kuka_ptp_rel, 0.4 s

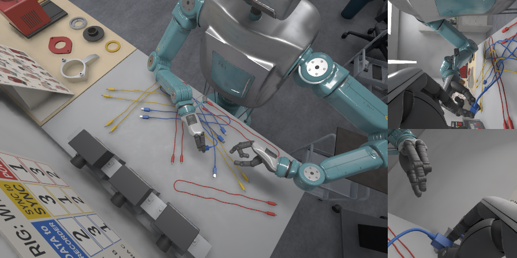R joints 44 20 -55 120 21 -39 25, 473 101 132, 30 61 -73, 49 56 67, 1, tips 15 36 124, 16 59 126, 7 45 63. L joints 72 87 -71 121 158 -44 -133, 437 215 177, 55 -55 -63, 42 83 -36, 15, tips 15 -26 124, 15 -67 125, 6 -44 74. Torso joints 194. Base. Camera 659 174 809, -31 -20 -93, -62 78 4

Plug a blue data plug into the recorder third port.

R: PTP_REL {A1 0.94, A2 -0.20, A3 -0.89, A4 -3.15, A5 1.25, A6 4.71, A7 -1.56}
R: GRIP(0.0)
L: PTP_REL {A1 -11.18, A2 -4.54, A3 9.09, A4 -3.87, A5 3.98, A6 -2.87, A7 -3.59}
L: GRIP(14.2)
